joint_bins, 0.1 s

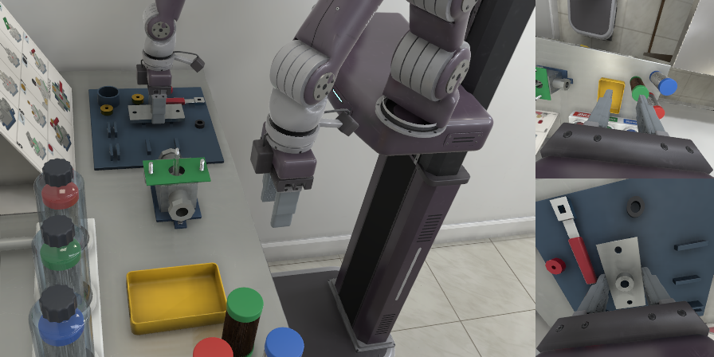R joints 2 47 29 85 0 18 -2, 461 -202 885, 1 0 -100, -1 100 0, 58. L joints 31 19 5 117 0 39 -30, 357 367 1112, -1 0 -100, -2 100 0, 43. Torso joints 822. Base. Camera 607 945 1698, -28 -71 -65, -96 25 14

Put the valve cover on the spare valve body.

127 124 128 131 128 130 129 129 128 128 128 128 128 128 128 117 128 128 128 128
